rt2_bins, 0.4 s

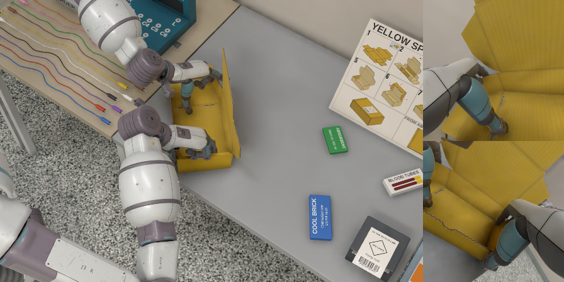R 611 -80 51, 6 -5 -100, 97 -25 7, 64, tips 22 1 153, 22 116 154, 10 53 91. L 731 122 34, 25 -15 -96, -94 -28 -20, 87, tips 23 9 151, 23 -142 148, 8 -55 93. Base. Camera 326 -899 1483, 21 50 -84, 92 -39 0

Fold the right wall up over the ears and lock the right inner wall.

0 132 130 149 127 119 135 113 128 127 128 127 129 128 128 128 128 128 126 137 124 137 129 74 128 128 128 128 128 128 128 128 128 128 128 128
